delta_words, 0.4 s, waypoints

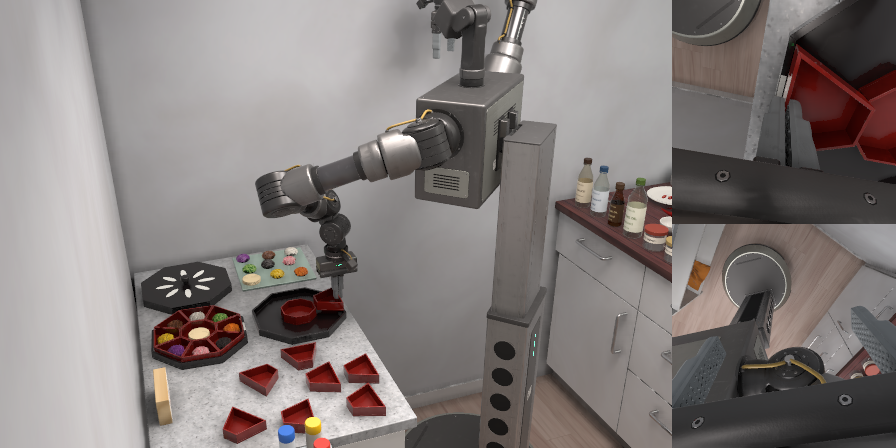R 312 398 2087, 0 100 0, 48 0 88, 110. L -29 1021 1728, 0 100 0, -95 0 -30, 2. Base. Camera 1936, -1 42 91, 100 3 0

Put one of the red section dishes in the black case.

R right 0 L left 1 down 19 tipaway 0 close 2 B500500500
